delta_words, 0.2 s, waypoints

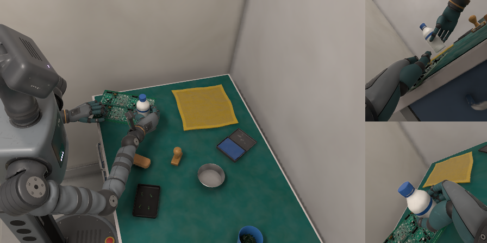R -92 1053 928, -33 35 88, 94 0 35, 43, tips 15 17 124, 21 74 126, 4 75 125, -13 77 121, -28 71 109. L -280 1163 948, 69 69 21, -66 72 -20, 0, tips 64 -96 80, 23 -81 105, 5 -85 111, -13 -79 106, -32 -69 91. Camera 1143, 5 77 64, 100 -7 0

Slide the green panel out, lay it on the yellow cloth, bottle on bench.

R right 0 close 15t501528493i500485497m500490497r500496500l500500500 L left 19 down 1 near 6 tipaway 0i500500500m500503499r500500500l500499500
